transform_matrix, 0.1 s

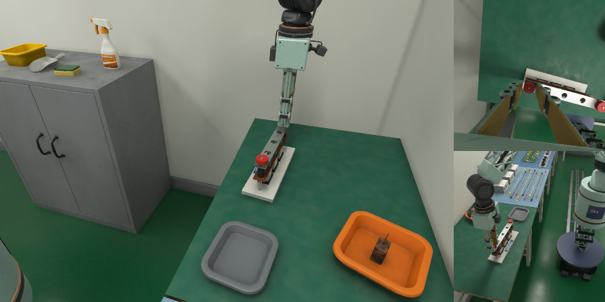R 700 -598 137, 0 0 -100, -100 -2 0, 40. Base. Camera -114 -667 543, 79 25 -56, 30 -95 0
matrix: 0.021 -1.000 -0.001 0.700 -1.000 -0.021 0.001 -0.598 -0.001 0.001 -1.000 0.137; gripper: 0.040
base: 0.000 0.000 0.000

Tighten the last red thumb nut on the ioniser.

matrix: 0.361 -0.932 -0.001 0.700 -0.932 -0.361 0.001 -0.598 -0.001 0.001 -1.000 0.137
